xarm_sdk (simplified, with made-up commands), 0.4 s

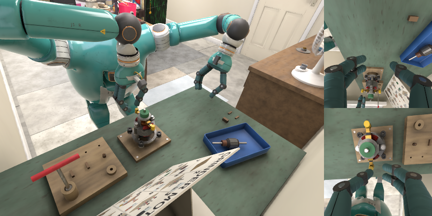R 428 -75 147, 1 1 -100, 8 -100 -1, 18, tips 0 -18 146, 12 17 147, -12 16 146. L 467 222 131, 5 -42 -91, 99 12 0, 49, tips 0 34 146, 12 -33 147, -12 -33 147. Base. Camera 854 -263 526, -62 45 -65, 54 84 7
right.set_servo_cartesian([428.1, -75.3, 147.0, -179.4, -0.5, 4.7])
right.set_gripper_position(122)
right.move_thumb(0.0, -18.4, 145.7)
right.move_index(11.5, 17.2, 146.6)
right.move_middle(-11.5, 16.5, 146.5)
left.set_servo_cartesian([467.2, 222.3, 131.5, 179.8, 25.0, 96.6])
left.set_gripper_position(331)
left.move_thumb(0.0, 33.7, 145.6)
left.move_index(11.5, -32.5, 146.6)
left.move_middle(-11.5, -32.7, 146.6)
base.move(0.0, 0.0, 0.0)

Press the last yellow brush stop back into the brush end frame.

right.set_servo_cartesian([417.6, -89.8, 197.0, -179.4, -0.5, 4.7])
right.set_gripper_position(338)
right.move_thumb(0.0, -34.4, 145.7)
right.move_index(11.5, 33.2, 146.6)
right.move_middle(-11.5, 33.5, 146.5)
left.set_servo_cartesian([467.1, 222.3, 131.4, 179.8, 25.0, 96.6])
left.set_gripper_position(336)
left.move_index(11.5, -33.4, 146.7)
left.move_middle(-11.5, -32.9, 146.6)
base.move(0.1, 0.0, 0.0)
